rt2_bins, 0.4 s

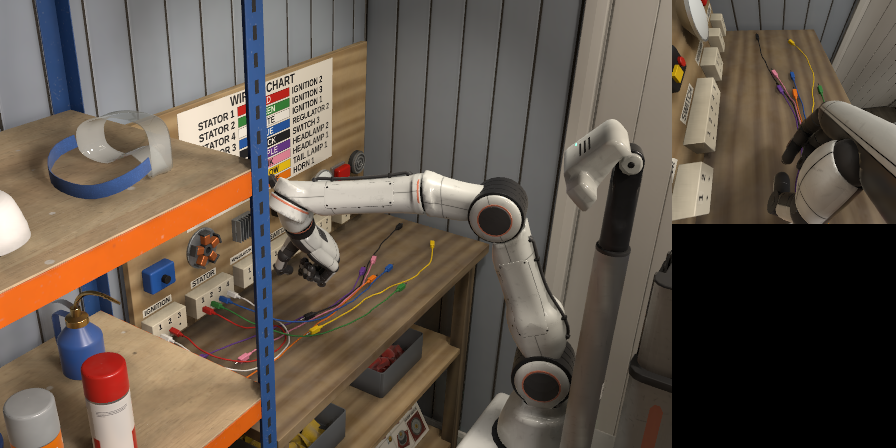R 655 38 98, 49 5 -87, -45 -84 -30, 4, tips 24 48 154, 25 85 157, 9 61 105, -14 57 93, -30 56 85. Base. Camera -291 1284 1011, 50 -74 -45, -83 -56 1

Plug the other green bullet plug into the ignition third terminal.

0 77 64 125 109 138 46 246 128 128 128 128 128 128 128 128 128 128 128 128 128 128 128 128 128 128
